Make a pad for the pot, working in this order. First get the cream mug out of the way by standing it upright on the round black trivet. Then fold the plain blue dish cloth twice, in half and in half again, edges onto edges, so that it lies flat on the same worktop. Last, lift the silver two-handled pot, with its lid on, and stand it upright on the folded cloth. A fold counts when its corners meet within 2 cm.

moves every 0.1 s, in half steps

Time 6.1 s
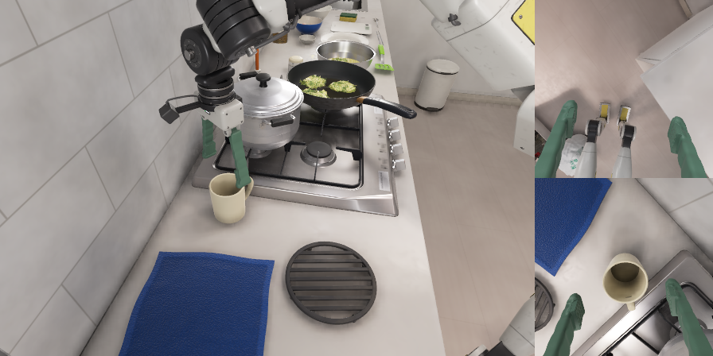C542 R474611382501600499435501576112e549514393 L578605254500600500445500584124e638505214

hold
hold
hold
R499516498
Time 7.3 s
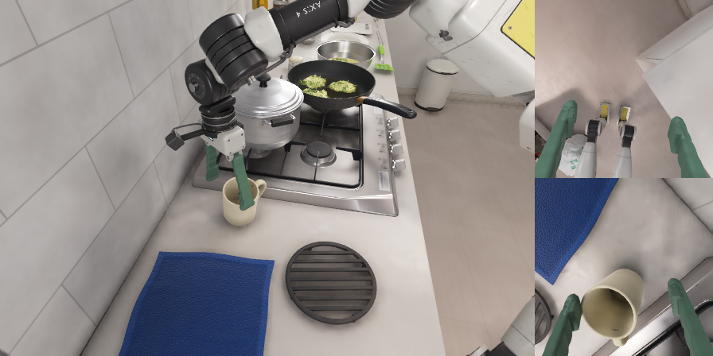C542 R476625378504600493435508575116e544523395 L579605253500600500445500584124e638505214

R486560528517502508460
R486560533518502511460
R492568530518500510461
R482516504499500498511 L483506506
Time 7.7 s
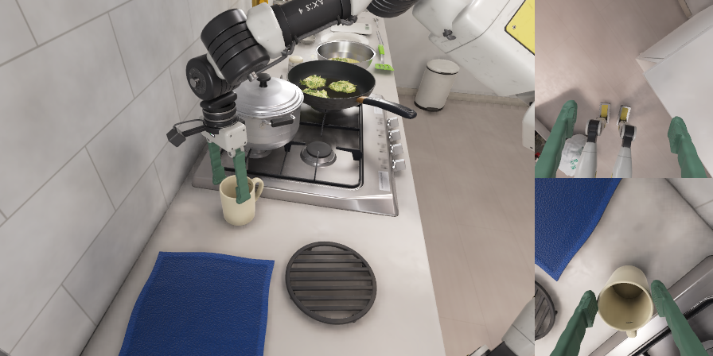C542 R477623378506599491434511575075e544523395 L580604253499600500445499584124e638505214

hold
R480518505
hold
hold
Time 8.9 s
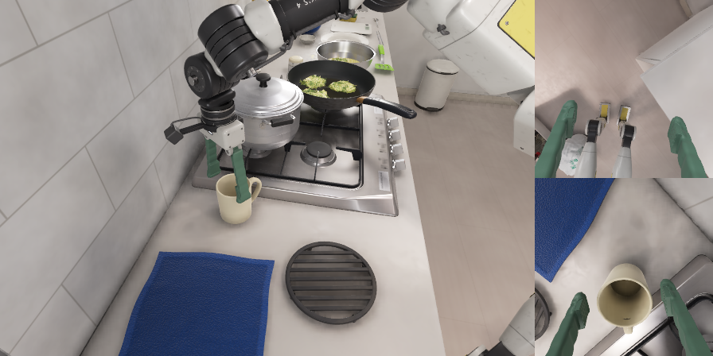C542 R475622380503600496435505575099e546520396 L578605254500600500445500584124e638505214

R520482506513502509500
R515488504510500507500
R506498504
R501502502
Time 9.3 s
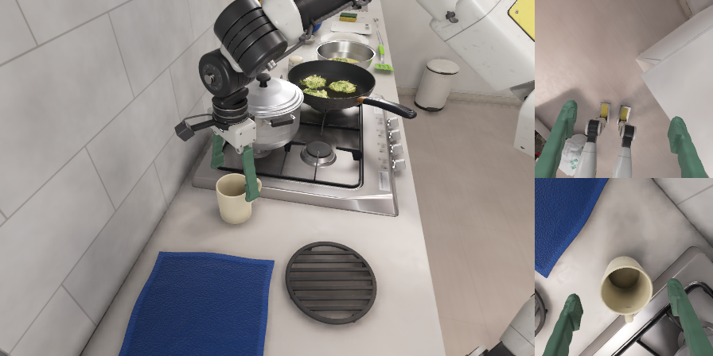C542 R479619381497600503435496576116e550515399 L578605254500600500445500584124e638505214

hold
hold
R500510500499500498496
R498522501
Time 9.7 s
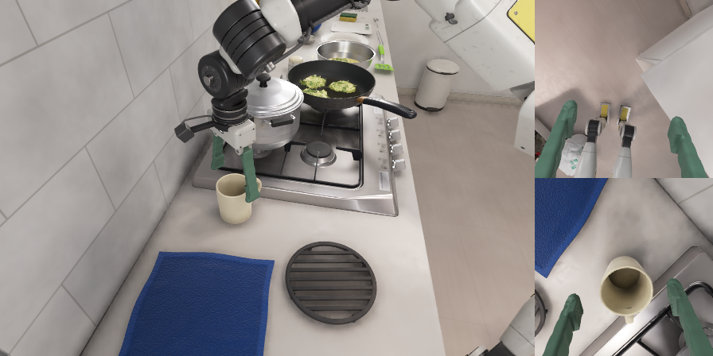C542 R479620381498600502435497576116e549516399 L578605254500600500445500584124e638505214

R497536503498500496500
R497542503
R499540503497500499500
R500534500497500499500
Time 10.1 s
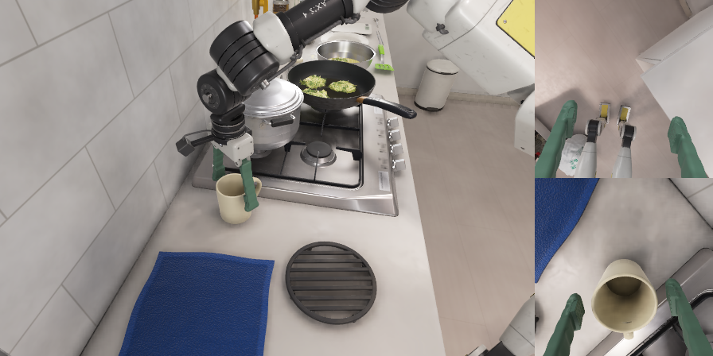C542 R478628381500600501435499576112e547521399 L578605254500600500445500584124e638505214

R500526500
R499514498
R500506500
R500502500
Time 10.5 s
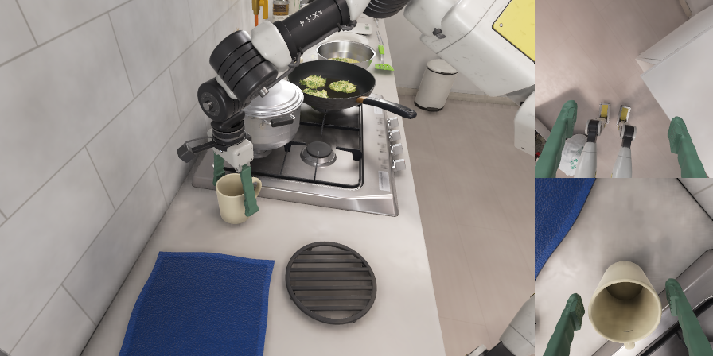C542 R478632381500600501435500576112e546523399 L578605254500600500445500584124e638505214

hold
R500500500500500500460
R500500500500500500460
R500500500500500500460
R500500500500500500460
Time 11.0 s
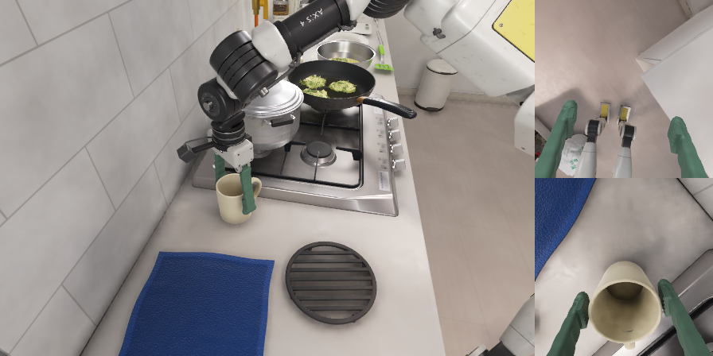C542 R478632381500600501435500576086e546523399 L578605254500600500445500584124e638505214

hold
hold
hold
hold
R500490500
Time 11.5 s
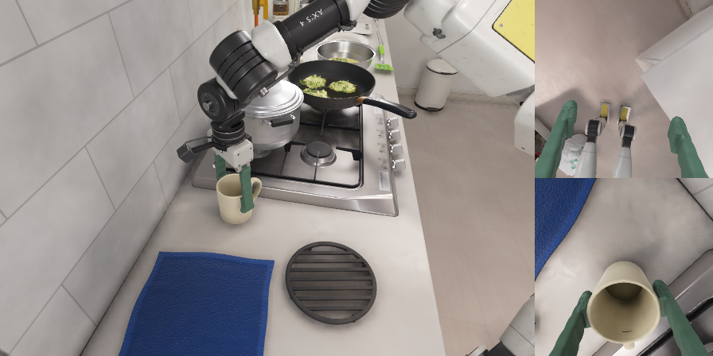C542 R478632381500600500435500576080e546523399 L578605254500600500445500584124e638505214

R502478499
R503464497
R505452496
R503456497
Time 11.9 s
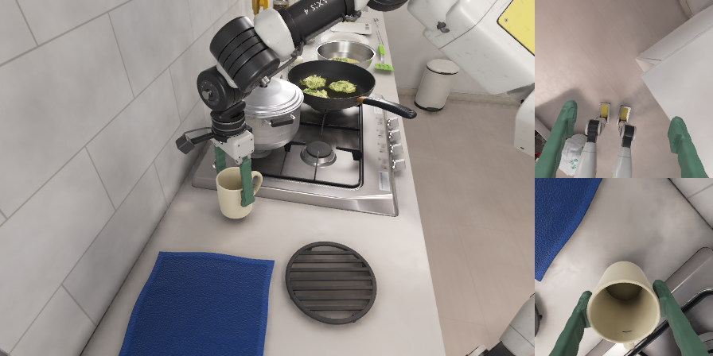C542 R479627381500600500435500576080e548519399 L578605254500600500445500584124e638505214

R502472499
R500488500
hold
R500498500
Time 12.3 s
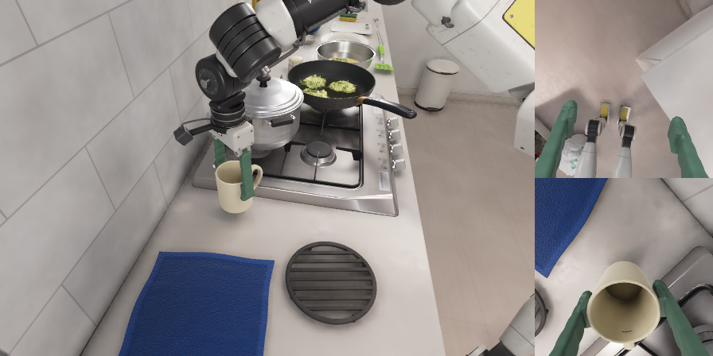C542 R479622381500600500435500576080e549518399 L578605254500600500445500584124e638505214

hold
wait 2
R511498491500502500500
R523498479500504500500
R539496465500508500500
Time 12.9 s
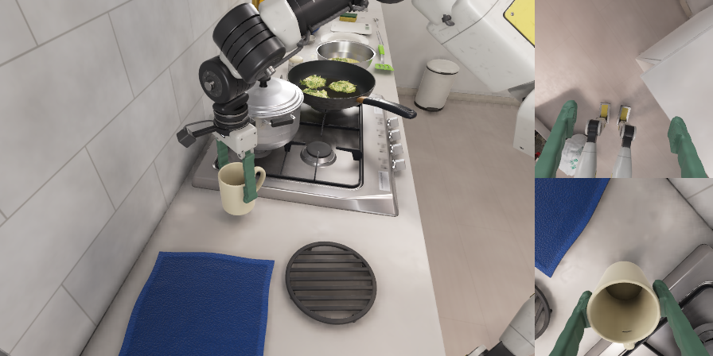C542 R481622378500600501436499577080e549517400 L578605254500600500445500584124e638505214

R555496451499512498500
R566498442499514498500
R568498436499516498500
R570496436499516498500
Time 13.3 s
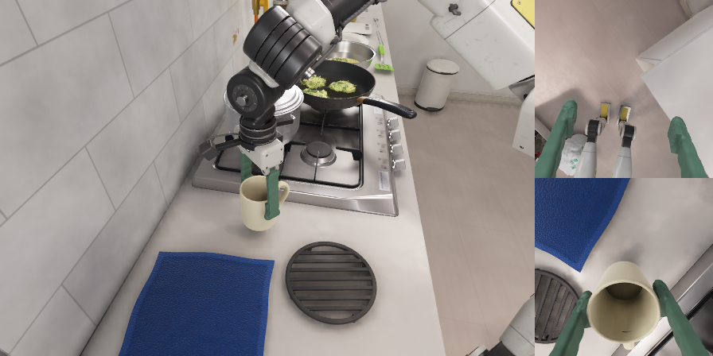C542 R495621366500600501445499583080e553515404 L578605254500600500445500584124e638505214

R572498435499516498500
R572498435499516498500
R572498435499516498500
R570496436499516498500
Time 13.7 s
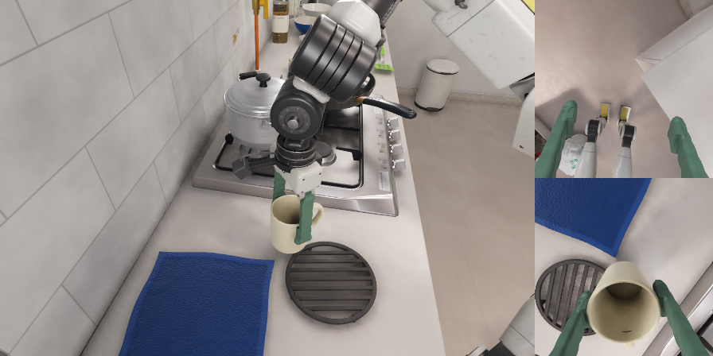C542 R511621352500600501456499590080e554513404 L578605254500600500445500584124e638505214

R570498436499516498500
R567498439497514499500
R559498447499514498500
R544498461499510498500
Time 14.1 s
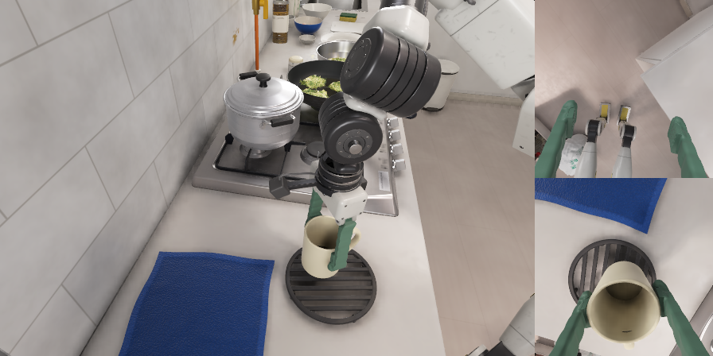C542 R525621338500600501467499594080e553511399 L578605254500600500445500584124e638505214

R528498474499506498500
R512498488e496504500
hold
hold
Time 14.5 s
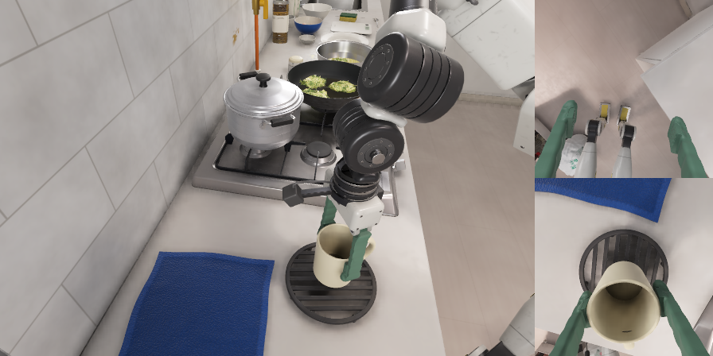C542 R529621335501600500469500595080e552511398 L578605254500600500445500584124e638505214

hold
R500500500
R500506500
R500512500
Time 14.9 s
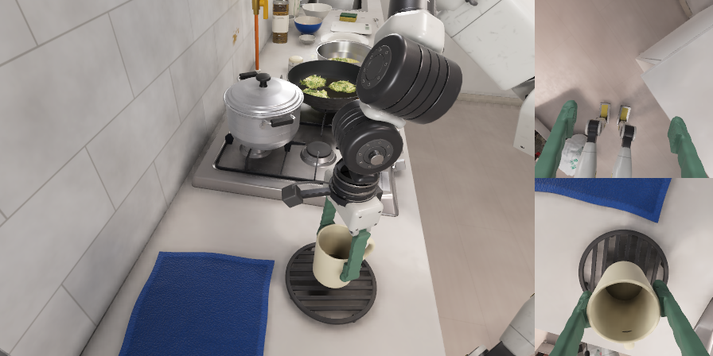C542 R529622335501600500469500595080e552511397 L578605254500600500445500584124e638505214

R502516499501502502500
R502518499
R500518500
R500514500
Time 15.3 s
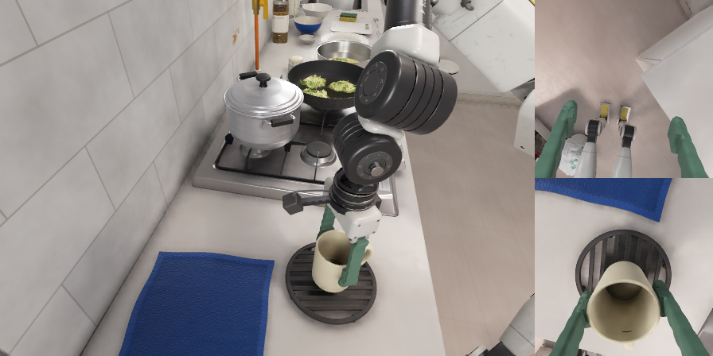C542 R529626335500600501470499595080e550513396 L578605254500600500445500584124e638505214

R500508500
hold
hold
R500502500500500500528
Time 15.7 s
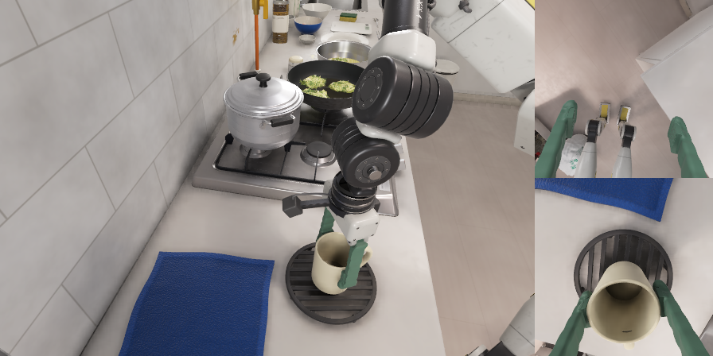C542 R529627335500600500470500595080e550514396 L578605254500600500445500584124e638505214

hold
hold
hold
hold
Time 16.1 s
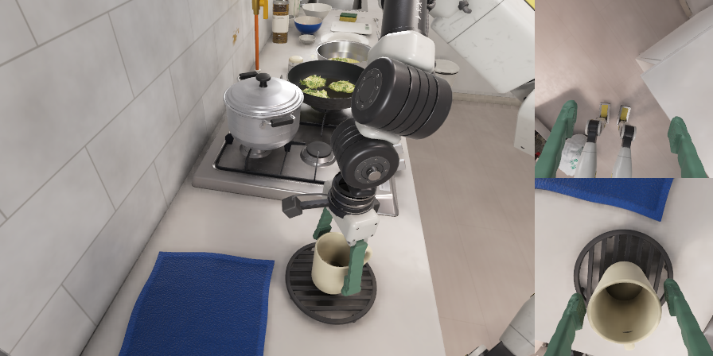C542 R529628335500600500470500595108e550514396 L578605254500600500445500584124e638505214

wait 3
R500486500
R500468500
R500446500
R497432499500500500460
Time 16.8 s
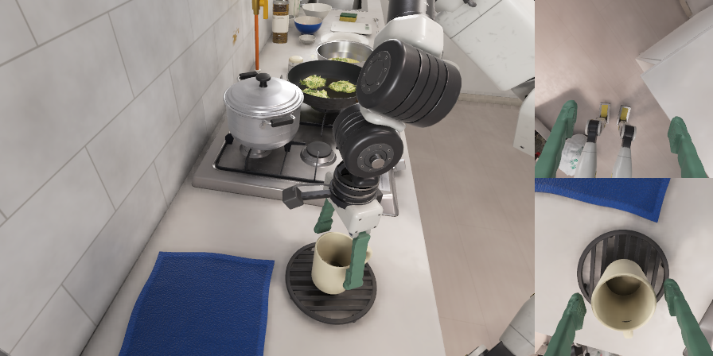C542 R529621335500600500470500595108e552511398 L578605254500600500445500584124e638505214

R484434503500502500460
R467448509501506502460
R439474516499510503460
R419494519498514505460
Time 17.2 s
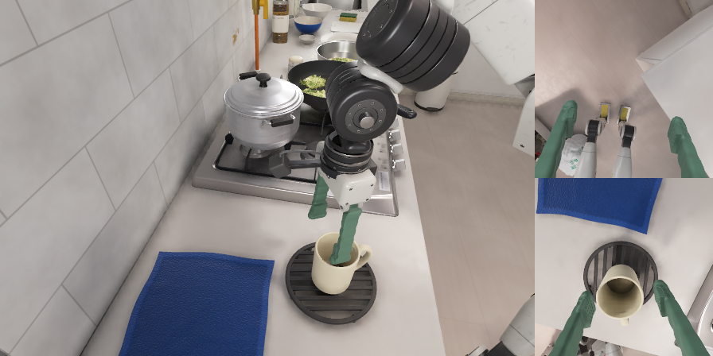C542 R521609337499600500474500597075e556507399 L578605254500600500445500584124e638505214

R407508522499518507461
R401512525500520509500
R401512525500520509500e474534490
R401512525500520509500e470538487
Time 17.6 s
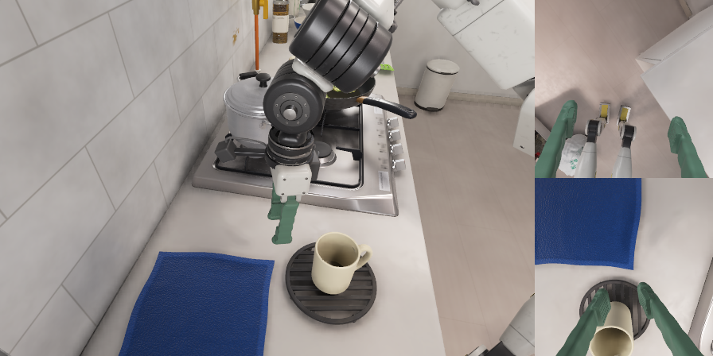C542 R500611342494600499488500599036e551511396 L578605254500600500445500584124e638505214

R401514525500518509500
R401512523500518509500
R407512522500518509500e475528469
R417510520501516508500e474536472
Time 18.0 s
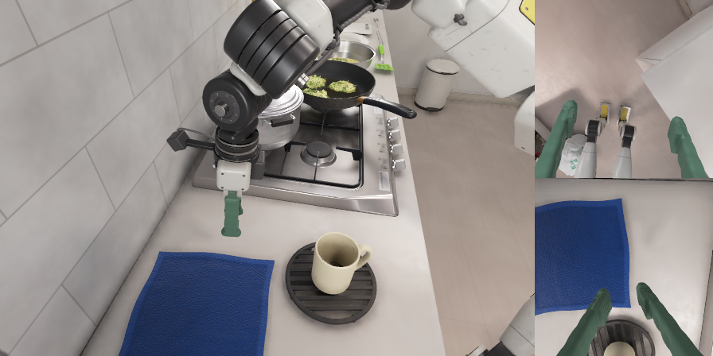C542 R479614347489599500502500600036e546517389 L578605254500600500445500584124e638505214

R437508515501512508500
R458506510501508506500
R480502505
hold
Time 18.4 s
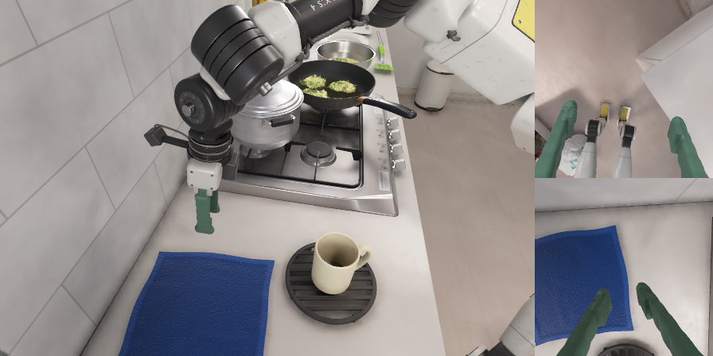C542 R469615350486599501509500600036e542522385 L578605254500600500445500584124e638505214

hold
hold
R501514502
R501532502498500501500
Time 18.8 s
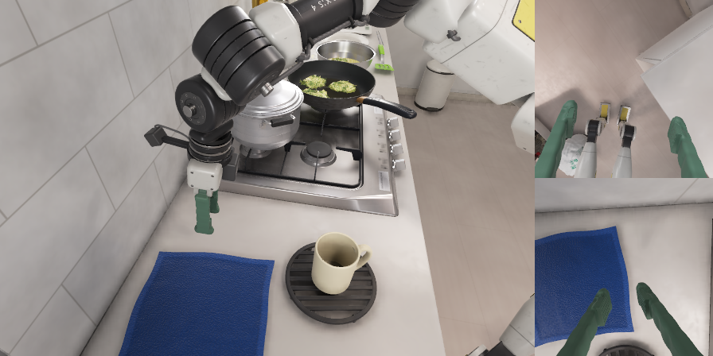C542 R469615350485599501509500600036e542522386 L578605254500600500445500584124e638505214

R500558504496500500500
R501578506496498500500
R499586507496498502500
R500584504495500502500
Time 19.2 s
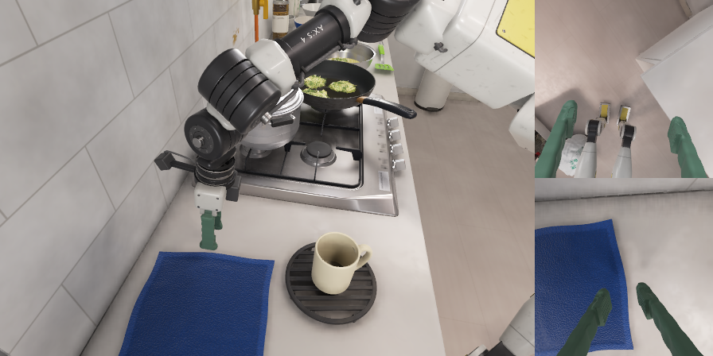C542 R469629351485599499508502600036e540530389 L578605254500600500445500584124e638505214

R502570504496500500500
R501552502
R500534500
R500518500
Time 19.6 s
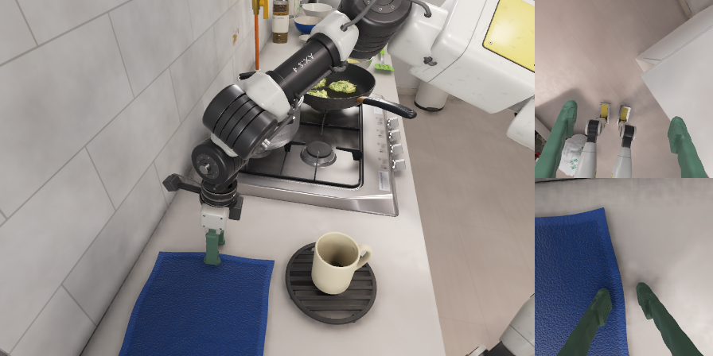C542 R469644351485599497508504600036e538536391 L578605254500600500445500584124e638505214

R500506500
hold
hold
R498506501500500500500
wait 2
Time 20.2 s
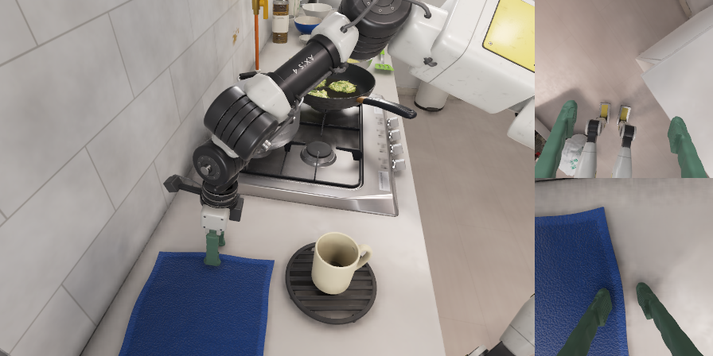C542 R469644351485599496508505600036e538537391 L578605254500600500445500584124e638505214

hold
hold
hold
R500506500500500500464
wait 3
R499504503
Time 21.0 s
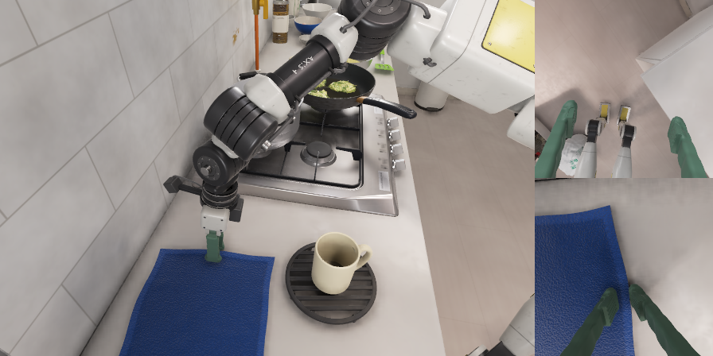C542 R469645351485599496508505600016e538537391 L578605254500600500445500584124e638505214

hold
R501502502
R501504502
R500506500
hold
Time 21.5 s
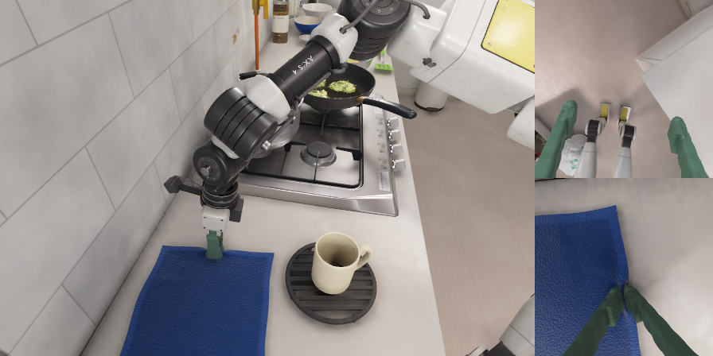C542 R469645351485599496508505600002e538537391 L578605254500600500445500584124e638505214

hold
hold
R501506502
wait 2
R501504506504500500500
R500502515506500499500
R502500530508500499500
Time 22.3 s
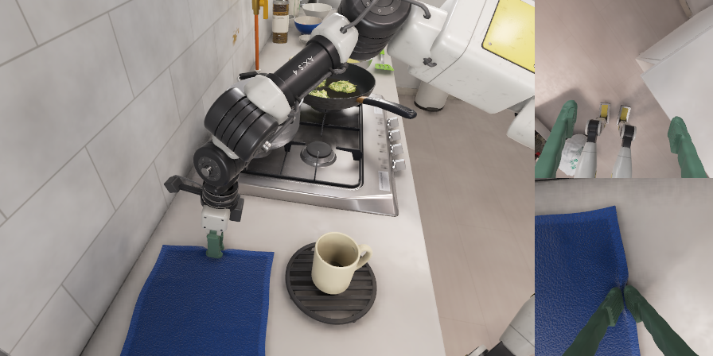C542 R469645353485599498508503600002e538537391 L578605254500600500445500584124e638505214

R505498544508498499500
R504498557
R506498561503500501500
R505500555
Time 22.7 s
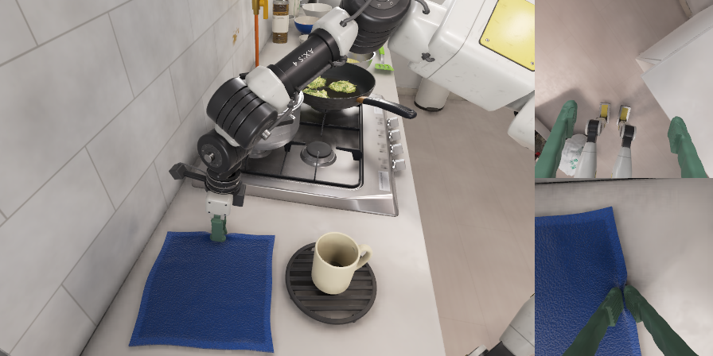C542 R470645364485599501507500600002e540536397 L578605254500600500445500584124e638505214

R503500545
R502500530
R500500515
R501500506
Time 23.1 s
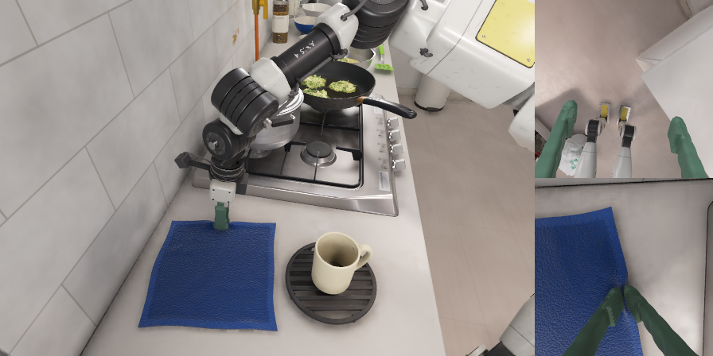C542 R470645371485599501507500600002e542536402 L578605254500600500445500584124e638505214

hold
R500500500
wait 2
R500494496499496498500
R500488489499492498500
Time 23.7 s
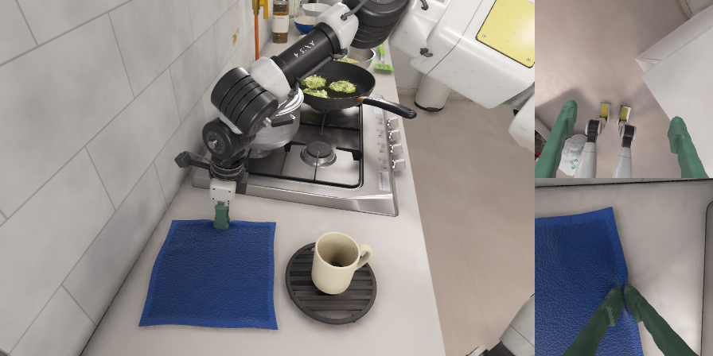C542 R470644371485599501507500600002e542536402 L578605254500600500445500584124e638505214

R500482480500492500500
R499478470500492500500
R497482455
R498488446
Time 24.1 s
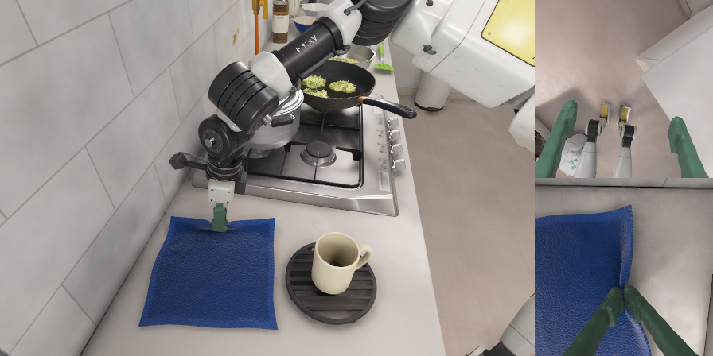C542 R470640364485599500501500600002e541533398 L578605254500600500445500584124e638505214

R498492437
R497494431
R498496427496500500500
R499498424494500501500e490510467
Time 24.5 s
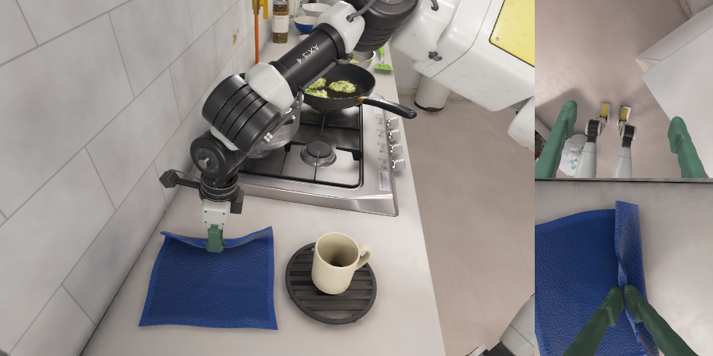C542 R470639351486599500501500600002e538533388 L578605254500600500445500584124e638505214

R498500422489498500500e488518474
R498502422485498500500e490516478
R499502424485500500500e492520486
R498502428485500500500e490528487
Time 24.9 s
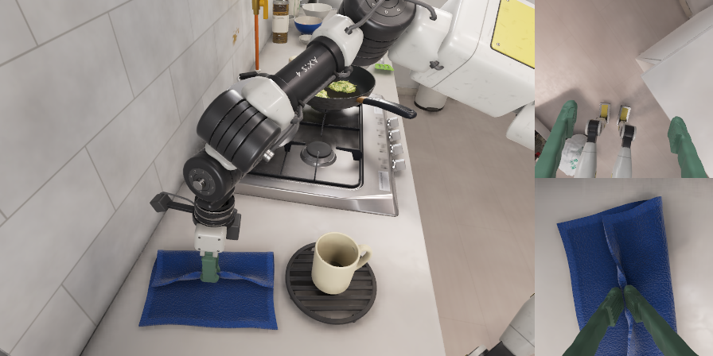C542 R469639334486599491500509600002e536537382 L578605254500600500445500584124e638505214

R498502446487500501500e493522494
R499500468492500501500
R500498485
hold
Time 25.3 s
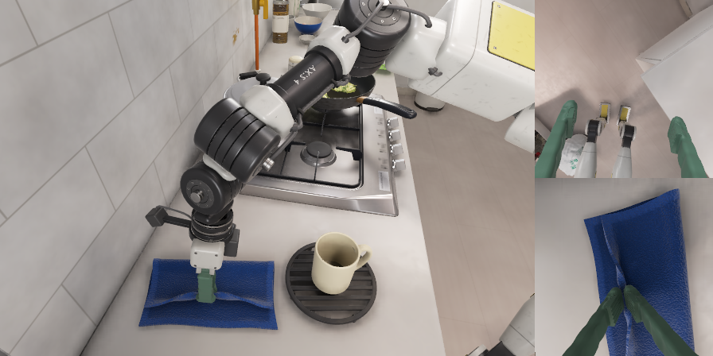C542 R469639324485598484501516599002e535539381 L578605254500600500445500584124e638505214

hold
hold
hold
R500502496
R500504489
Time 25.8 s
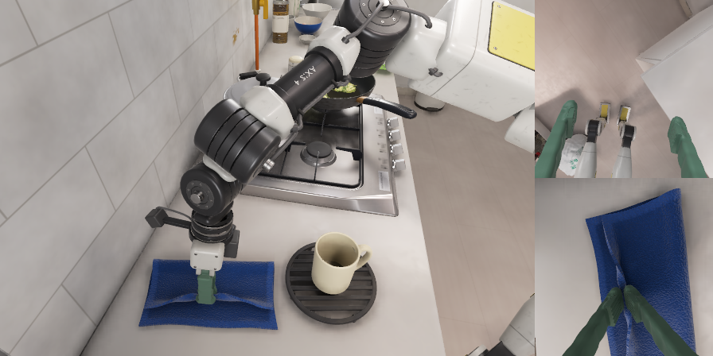C542 R469639323485598484501516599002e535539381 L578605254500600500445500584124e638505214

R497506479497500499500e495512485
R498506472e493520485
R499508470498500501500e494518483
R498508472498500501500e496510482
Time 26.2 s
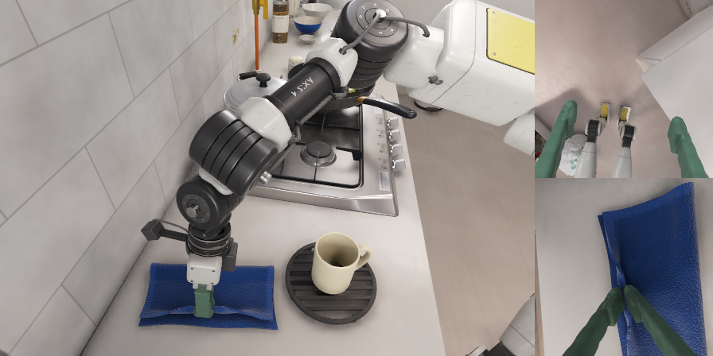C542 R469641317485597483501517599002e534543377 L578605254500600500445500584124e638505214

R499506478e497508488
R500502485e497512493
R499502494
hold
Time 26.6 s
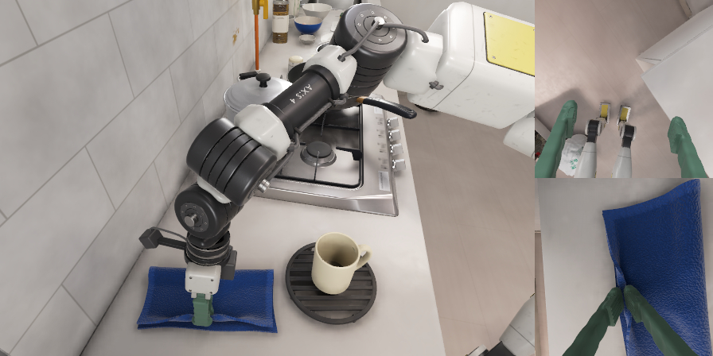C542 R468641314485597483501518598002e533545375 L578605254500600500445500584124e638505214

hold
hold
R500500500
R500500500500500500520
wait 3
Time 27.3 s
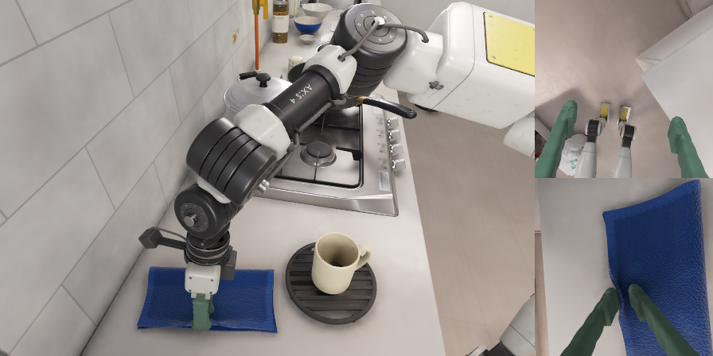C542 R468641314485597483501518598021e533544375 L578605254500600500445500584124e638505214

hold
hold
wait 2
R500486500
R503470503500498500514
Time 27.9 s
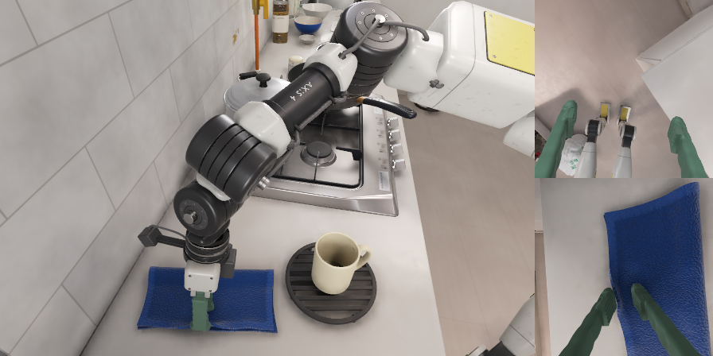C542 R468640314485597483501518598022e533544375 L578605254500600500445500584124e638505214

R512454508500492500500
R522448510502482499500
R532456512504466500500
R542474514506452499500
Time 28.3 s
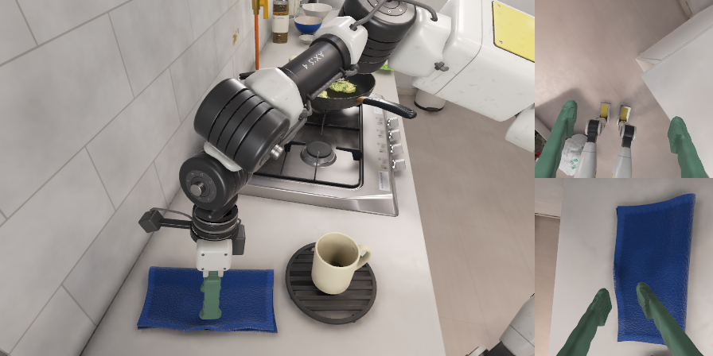C542 R474629317488598482481516597036e536537379 L578605254500600500445500584124e638505214

R542488514508442499500
R539492513508438499500
R541494512509438500500
R541494512507438501500
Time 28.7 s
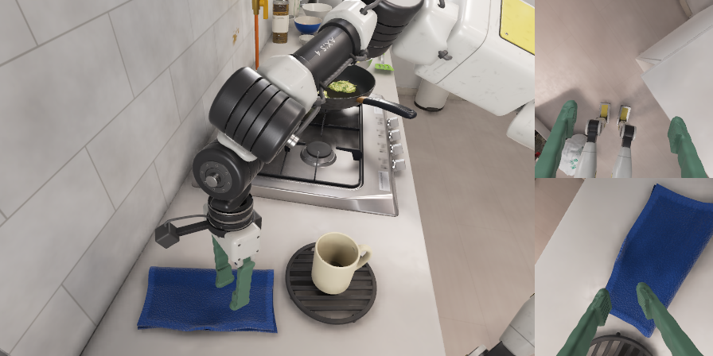C542 R483627320496599484439510578036e538532382 L578605254500600500445500584124e638505214

R541494512507436501500
R541494512508436503500
R542494514506438504500
R542492514506438504500
